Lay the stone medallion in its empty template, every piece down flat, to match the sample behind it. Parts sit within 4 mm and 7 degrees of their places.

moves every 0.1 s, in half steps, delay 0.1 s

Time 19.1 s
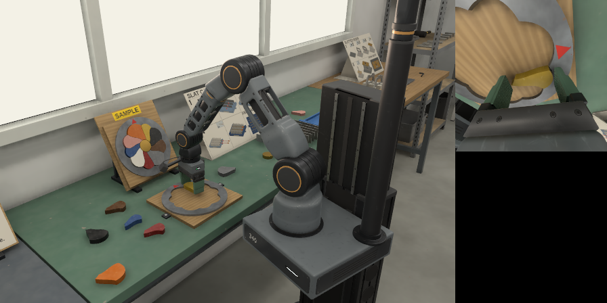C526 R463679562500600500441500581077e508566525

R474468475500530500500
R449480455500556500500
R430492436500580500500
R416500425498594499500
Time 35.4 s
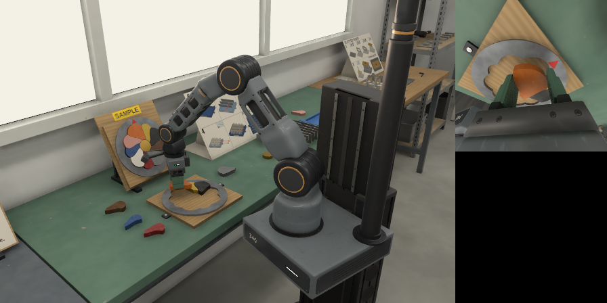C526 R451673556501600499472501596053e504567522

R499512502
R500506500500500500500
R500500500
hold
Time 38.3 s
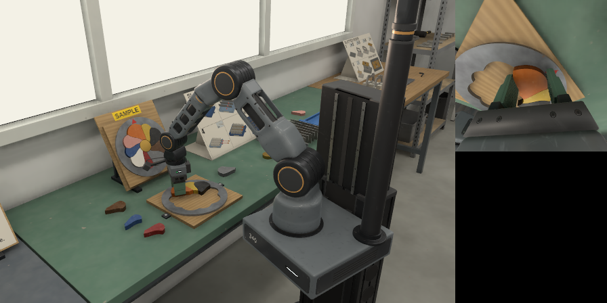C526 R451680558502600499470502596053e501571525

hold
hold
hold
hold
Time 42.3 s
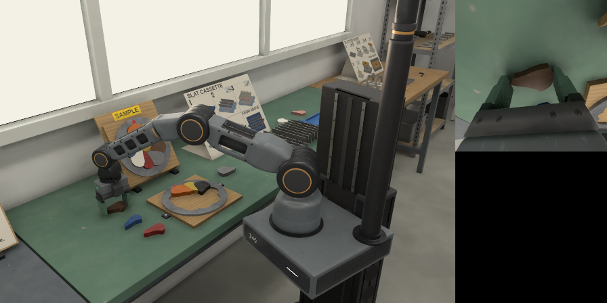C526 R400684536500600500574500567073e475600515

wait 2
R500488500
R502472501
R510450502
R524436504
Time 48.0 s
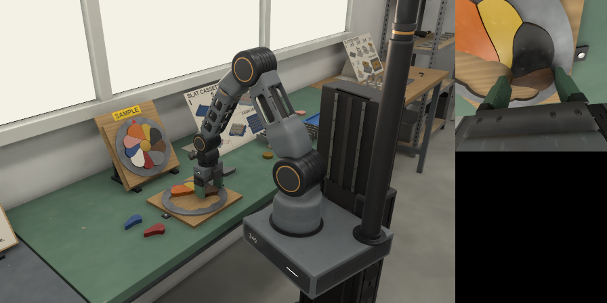C526 R479681555501600500566500575079e515561522

hold
R500488500
R502472501500502500500
R505456513500506500500
R511448530500510500511
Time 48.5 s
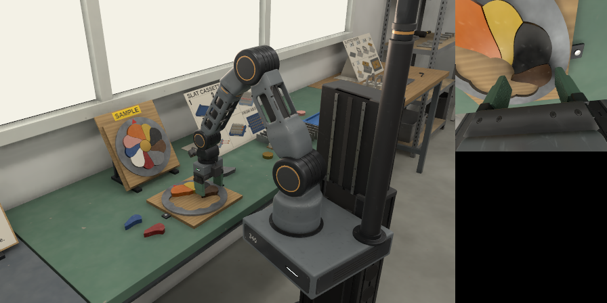C526 R479677555501600500567500574079e516560521

R523462565500520500500
R536482598500532500500
R544498623500540500500
R547502628500542500500
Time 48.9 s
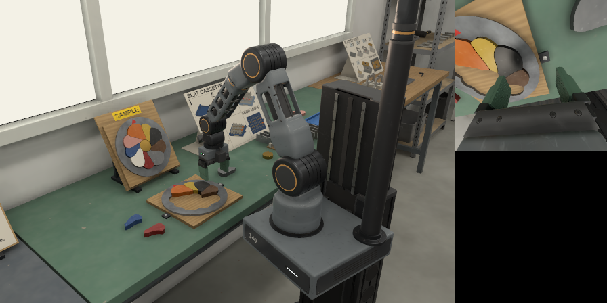C526 R486670574500600499581500558090e522561526

R545502624500542500500
R542506615501538498500
R531522582501528498500
R518538547501516498500
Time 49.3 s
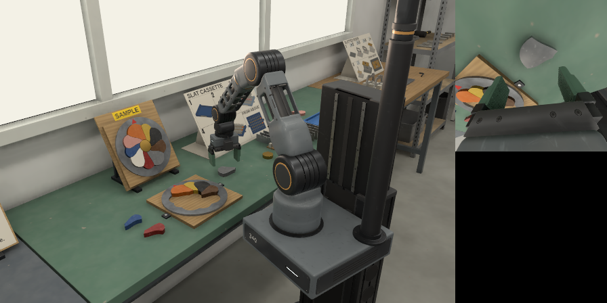C526 R493671595500600499593500537090e523566536

R506536519
R500526507502502501500
R500512500
hold
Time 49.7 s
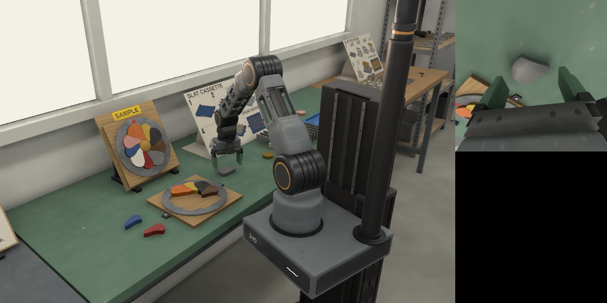C526 R495678599500600499595501532090e522571543

R500500500
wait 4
R500508500
R498518499
R498524499
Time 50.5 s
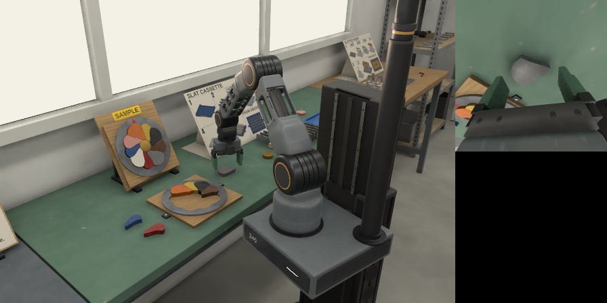C526 R495679599500600499595500532090e522572544

R500524500
R500518500500498500500
R500512500500498500465
hold
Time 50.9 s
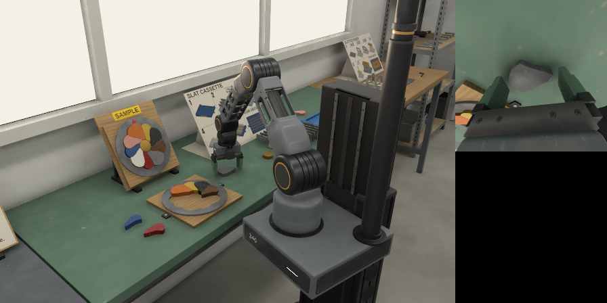C526 R495683599500600499594500533090e521574545

hold
hold
hold
hold
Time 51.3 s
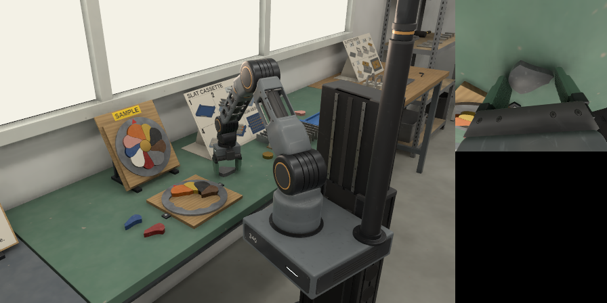C526 R495684599500600499594500533075e521574545

hold
hold
R500488500
R500472500
R499450494500494500500
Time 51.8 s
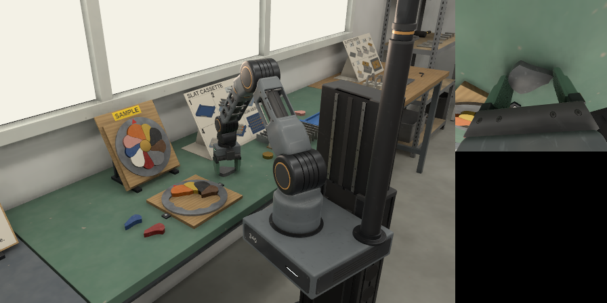C526 R495683599500600499594500533074e521574545

R496438488500482500500
R491448472500458500500
R486472456501434498500
R484492445501420498500
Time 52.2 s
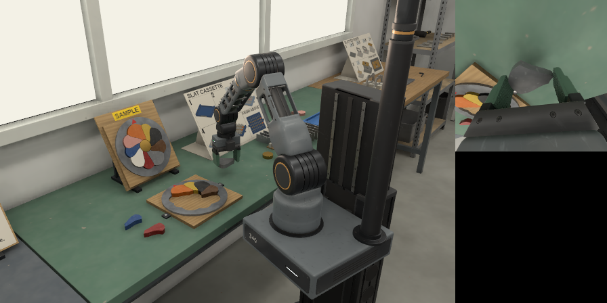C526 R493672595500600499585500552074e523566537

R483498440498412499500
R482500439498410499500
R482498439500408500500
R482498439500408500500
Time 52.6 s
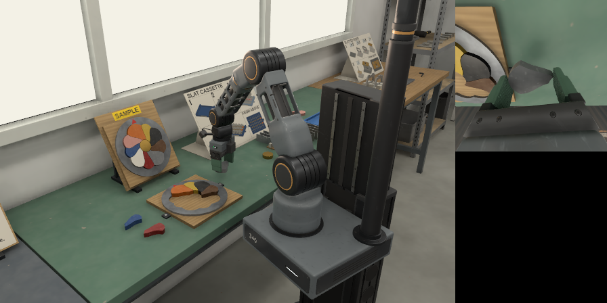C526 R490671584501600500545500589074e522563532

R482498439500408500500
R482500439500410500500
R482500439500410500500
R482500439498408499500
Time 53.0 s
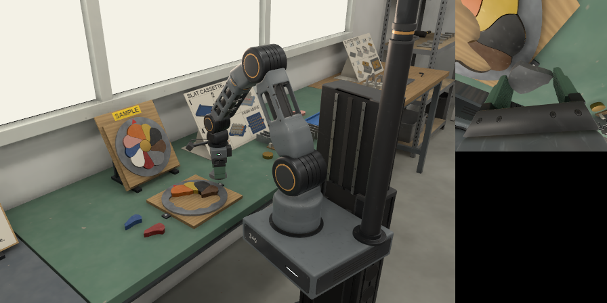C526 R486671570500600501472500596074e522559523

R482500439498408499500
R482500439500408500500
R483498440500410500500
R483498440500412500500
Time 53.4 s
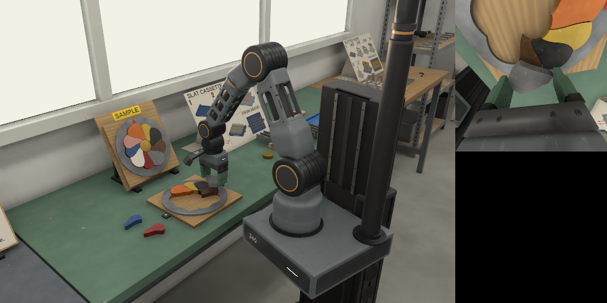C526 R483671558501600501424500564074e522557518

R483500444500416500500
R486508456500436500500
R492516473500458500500
R496520488498478499500
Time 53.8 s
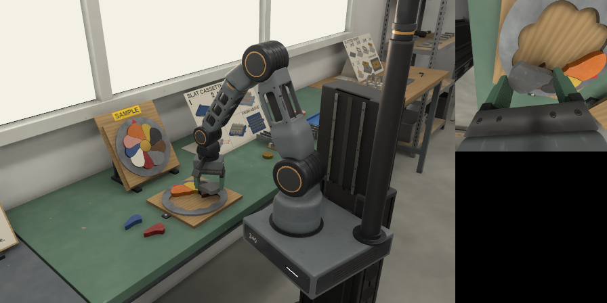C526 R480672546500600501400500509074e521556513

R499520494
hold
R500504500
hold
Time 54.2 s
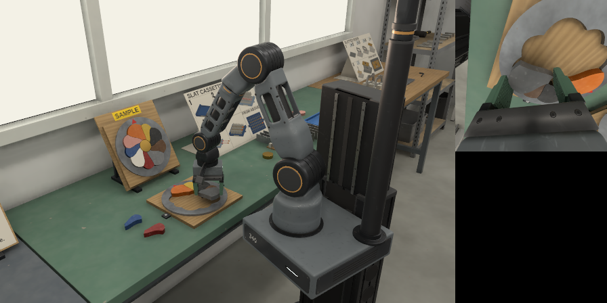C526 R479676545501600501400501502074e519557515

hold
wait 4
R500502500
R502504501
R502504501
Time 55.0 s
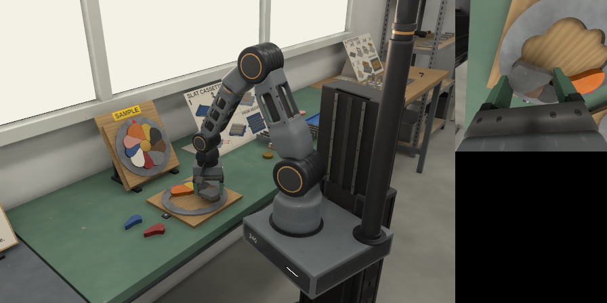C526 R479676545501600501400501502074e519557515

R500504500
R500504500
R500506500
R499506502
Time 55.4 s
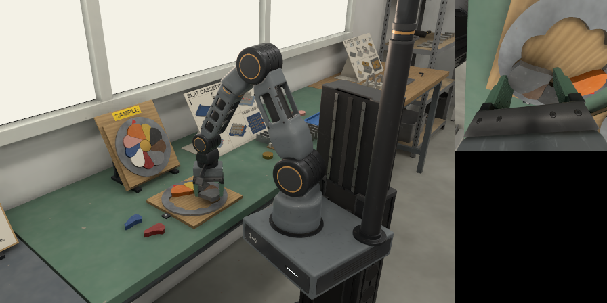C526 R479677545501600501400501502074e518558516

R496506502
R497504501
R500506500
R500506500
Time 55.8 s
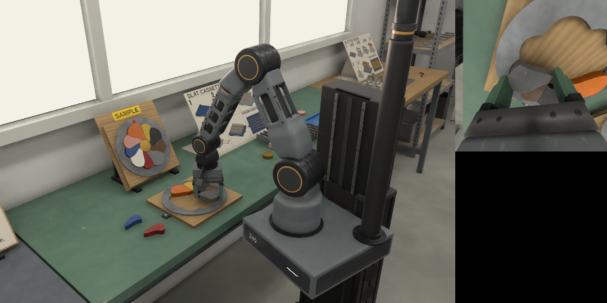C526 R479678546501600501400501502074e517559516

R500506500
R500504500
R503504499
R503504499
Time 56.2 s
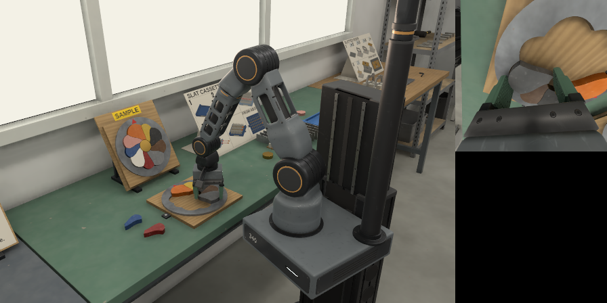C526 R479680546501600501400501502074e516559517

hold
hold
R500500500
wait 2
R500500500500500500510
R500500500500500500506
hold
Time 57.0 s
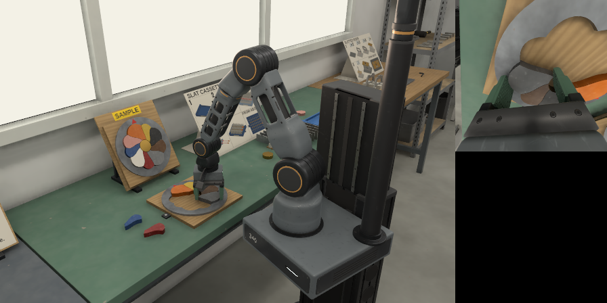C526 R479680546501600501400501502074e516559517

hold
hold
hold
hold
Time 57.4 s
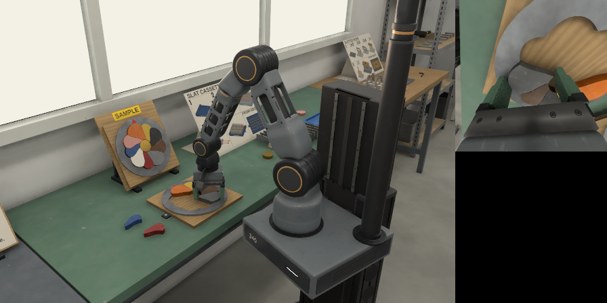C526 R479680546501600501400501502080e516559517

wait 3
R500486500
R497474498500500500506
R488466486499496502500
R473468472500488500500
